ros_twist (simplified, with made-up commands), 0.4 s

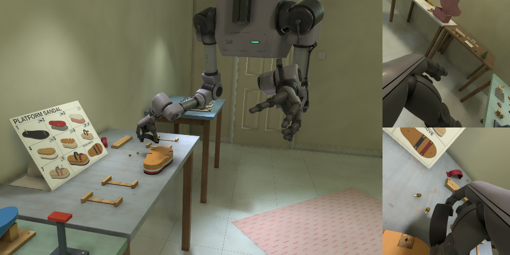R 229 -416 93, -24 -5 -97, 27 -96 -2, 45, tips 14 5 124, 24 86 125, 5 45 62, -12 43 56, -28 40 51. L 407 310 352, 84 -29 -45, -22 -95 20, 96, tips 15 12 123, 26 -105 124, 5 -106 125, -16 -106 122, -40 -102 103. Base. Camera 1118 669 526, -72 -65 -26, -67 74 3

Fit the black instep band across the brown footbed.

right_twist: {linear: {x: 0.025, y: 0.100, z: 0.005}, angular: {x: 0.27, y: -0.65, z: 0.11}}
right_gripper: {position: 0.030}
right_thumb: {thumb_x: 0.000, thumb_y: 0.000, thumb_z: 0.000}
right_index: {index_x: 0.000, index_y: 0.000, index_z: 0.000}
right_middle: {middle_x: 0.000, middle_y: 0.000, middle_z: 0.000}
right_ring: {ring_x: 0.000, ring_y: 0.000, ring_z: 0.000}
right_little: {little_x: 0.000, little_y: 0.000, little_z: 0.000}
left_twist: {linear: {x: 0.000, y: 0.000, z: 0.000}, angular: {x: 0.00, y: 0.00, z: 0.00}}
left_gripper: {position: 0.096}
left_thumb: {thumb_x: 0.000, thumb_y: 0.000, thumb_z: 0.000}
left_index: {index_x: 0.000, index_y: 0.000, index_z: 0.000}
left_middle: {middle_x: 0.000, middle_y: 0.000, middle_z: 0.000}
left_ring: {ring_x: 0.000, ring_y: 0.000, ring_z: 0.000}
left_little: {little_x: 0.000, little_y: 0.000, little_z: 0.000}
cmd_vel: {linear: {x: 0.000, y: 0.000}, angular: {z: 0.000}}
